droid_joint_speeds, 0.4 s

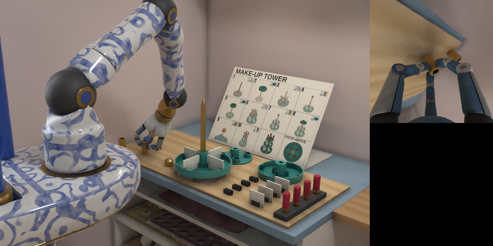R joints -12 56 15 100 62 28 -132, 473 342 51, -5 62 -79, -7 78 62, 18, tips 0 -13 143, 18 8 145, -17 7 145. Torso joints 583. Camera -367 -973 626, 58 76 -31, 79 -61 0

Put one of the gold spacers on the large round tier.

[0.02, -0.50, -0.18, 0.27, -0.09, 0.17, 0.30, 0.98, 0.000, -0.002, 0.002, 0.000, 0.003, 0.002, -0.001, 0.004, 0.002, -0.001]
